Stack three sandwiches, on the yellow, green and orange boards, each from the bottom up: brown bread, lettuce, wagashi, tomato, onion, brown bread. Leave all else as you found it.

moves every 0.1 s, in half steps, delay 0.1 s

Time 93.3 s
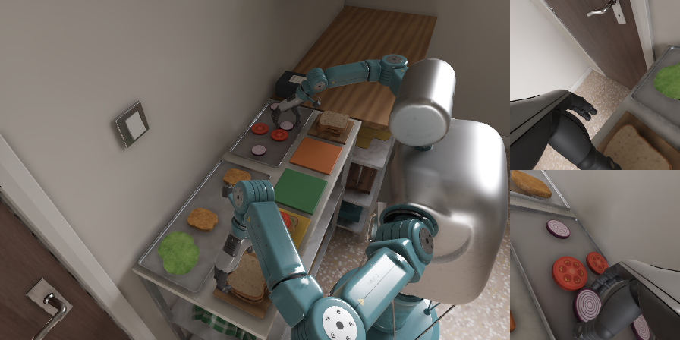C546 R526714523501600500400501510067t515507625i521588625m504589625e622660530 L484684347512598516557480580086t515504624i522403625m504403625e525642294

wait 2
Rt500503500i500497500m500497500
Rt500508500i500491500m500492500
Ri500492500
Rt500504500i500498500m500499500
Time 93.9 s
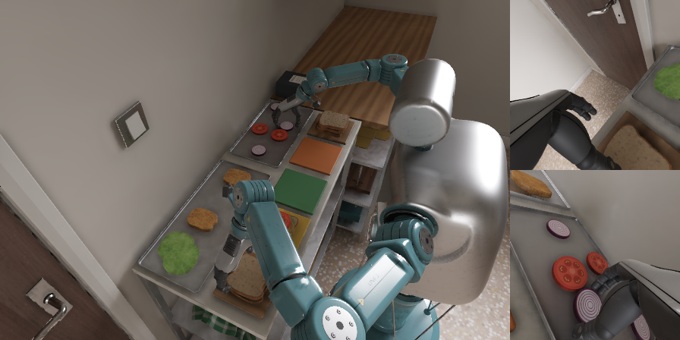C546 R526714523501600500400501510057t515511624i521582625m504583625e622660530 L484684347512598516557480580086t515504624i522403625m504403625e525642294

Ri500498500m500499500
Rt500503500i500495500m500495500
Rt500504500i500495500m500495500
Rt500504500m500495500
R500502500t500503500i500499500m500501500
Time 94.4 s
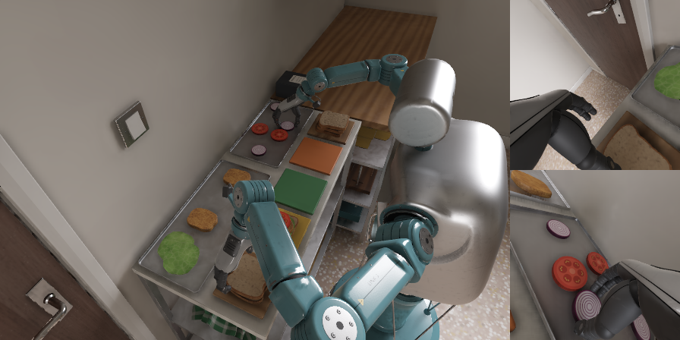C546 R526714523501600500400501510052t515513625i521579625m504580625e622660530 L484684346512598516557480580086t515504624i522403625m504403625e525642294

Rt500504500
R500500500t500505500i500497500m500499500
R500492500
R500480500
R498468496i500497500m500498500
R499462489t500501500i500501500
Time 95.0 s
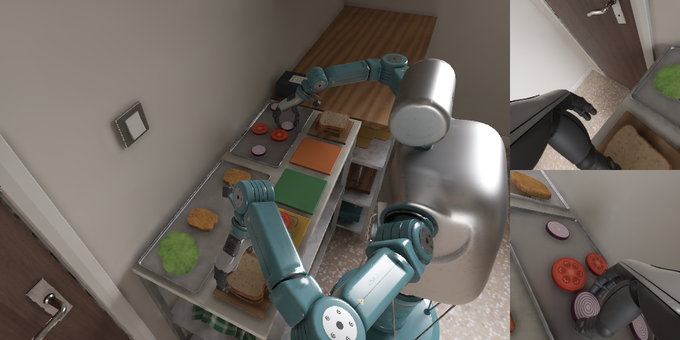C546 R526711523501600500400501510046t515517625i521576625m504578625e622659530 L484684347512598516557480580086t515504624i522403625m504403625e525642294

R497464475i500501500
R496472473
hold
R499496494
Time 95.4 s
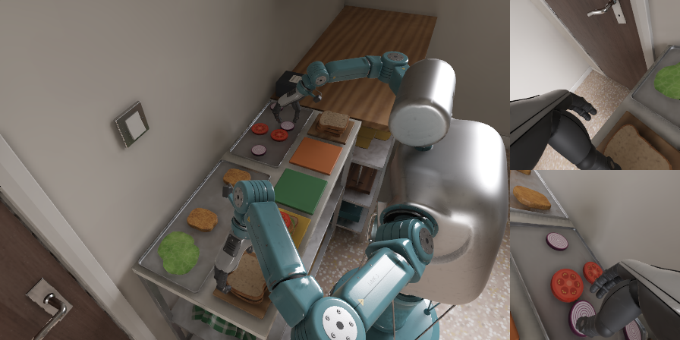C546 R526704518501600500400501510045t515517625i521577625m504577625e621658530 L484684346512598516557480580086t515504624i522403625m504403625e525642294

hold
R500500500
hold
Rt500499500i500501500
R503500512t500493500i500506500m500506500
R508500530t500488500i500512500m500511500
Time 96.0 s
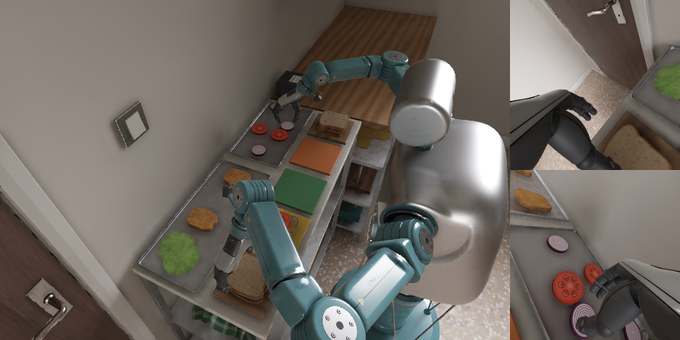C546 R526704518501600500400501510046t515517625i521577625m504577625e621658530 L484684347512598516557480580086t515504624i522403625m504403625e525642294

R508500530501500502500t500489500i500511500m500511500
R503500516
hold
hold
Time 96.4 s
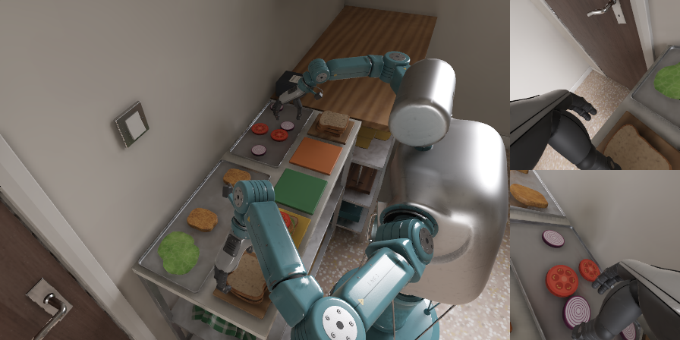C546 R527704523500600500400500510068t515506625i521589626m504588625e623658530 L484684347512598516557480580086t515504624i522403625m504403625e525642294

hold
R502514499
R502526499
R502536499
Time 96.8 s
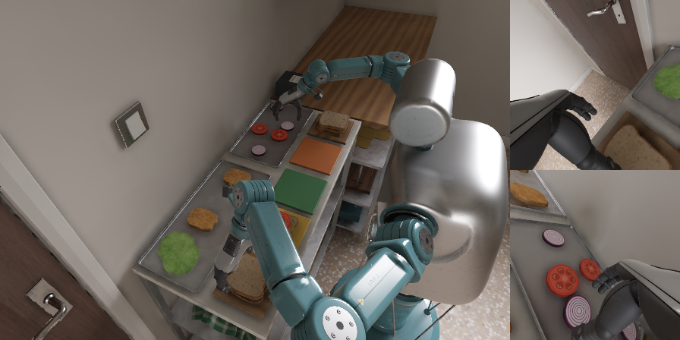C546 R527707523500600500400500510069t515505625i521589626m504589625e623659530 L484684346512598516557480580086t515504624i522403625m504403625e525642294

R500536500
R500532500
R500522500
R500512500
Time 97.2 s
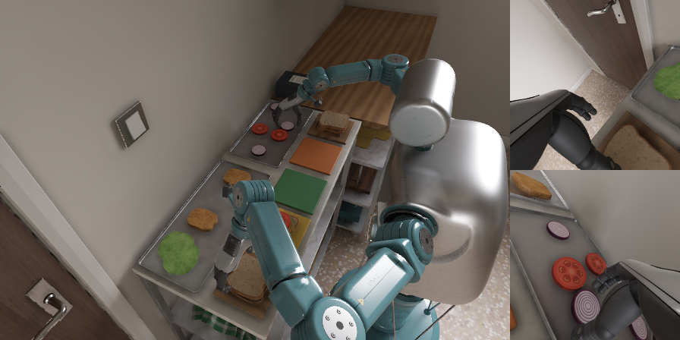C546 R527713523500600500400500510069t515505625i521589626m504589625e623661530 L484684347512598516557480580086t515504624i522403625m504403625e525642294

hold
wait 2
Rt500504500i500495500m500494500
Rt500510500i500489500m500489500
Rt500511500i500489500m500489500
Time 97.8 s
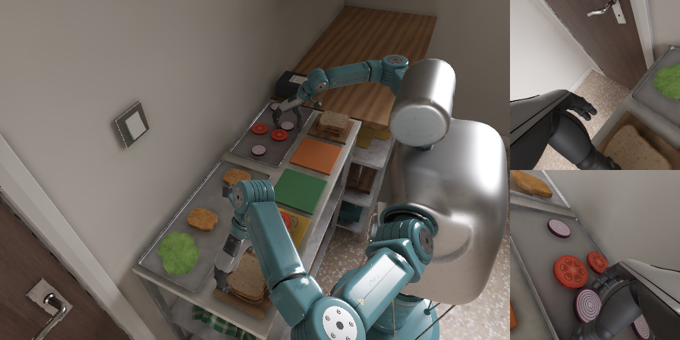C546 R527714523500600500400500510065t515506625i521587626m504586625e623661530 L484684347512598516557480580086t515504624i522403625m504403625e525642294

Ri500496500m500495500
Rt500498500m500499500
Rt500501499i500498499m500499499
R500496500
R500488500t500504500i500497500m500498500
R499474498t500504500i500497500m500498500
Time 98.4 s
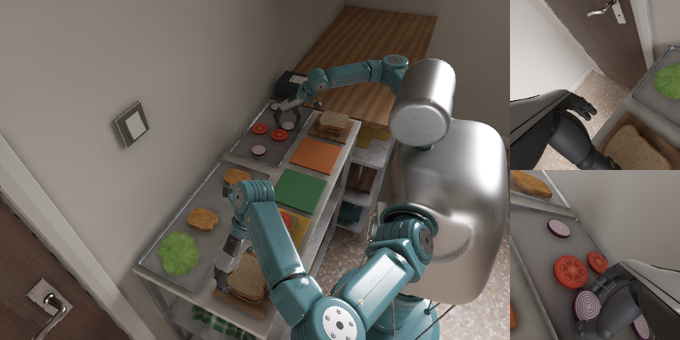C546 R527713523500600500400500510051t515513624i521578625m504579625e623661530 L484684347512598516557480580086t515504624i522403625m504403625e525642294

R499464494t500503500i500497500m500497500
R498460483t500503500i500497500
R497464470t500501500i500500501m501500500
R497478470t500501500i500502500m500501500
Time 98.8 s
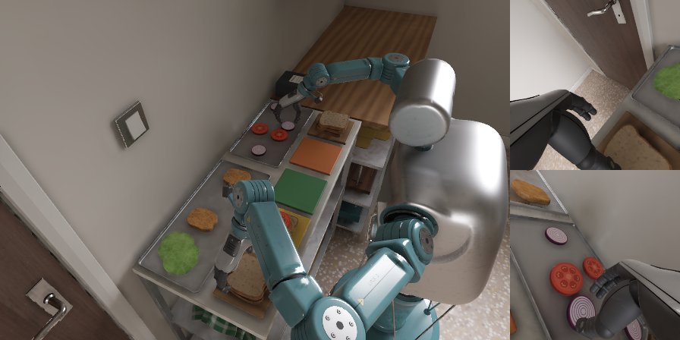C546 R527706520500600500400500510044t515516624i521575625m504576625e623659530 L484684347512598516557480580086t515504624i522403625m504403625e525642294

Ri500502500
hold
R500500500
R500500500t500498500i500501500m500501500
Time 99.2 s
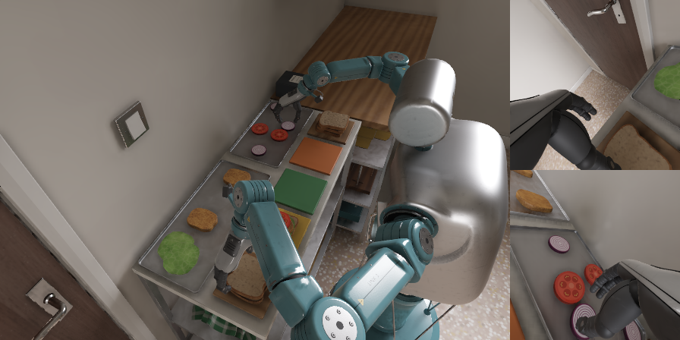C546 R526704517500600500400500510045t515517624i521577625m504577625e622658530 L484684347512598516557480580086t515504624i522403625m504403625e525642294

R501504502t500493500i500507500m500507500
R502508508t500488500i500512500m500512500
R503514512
R504516513i500506500
R503518514t500497500
